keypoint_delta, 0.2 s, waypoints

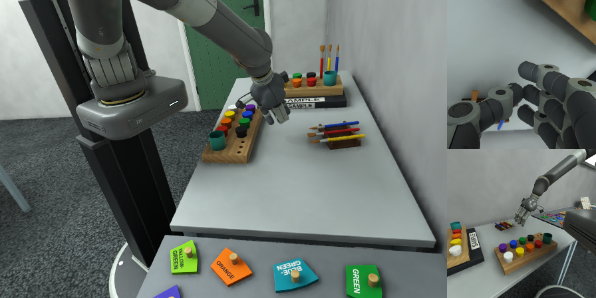R 121 418 823, 28 88 38, -28 -30 91, 0, tips 0 -9 175, 30 5 178, 0 11 179, -30 6 177. Base. Camera 530, -8 53 84, 99 14 0

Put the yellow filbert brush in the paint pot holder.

R512504489513492512504495509t500502500i500500500m500497499r500500500
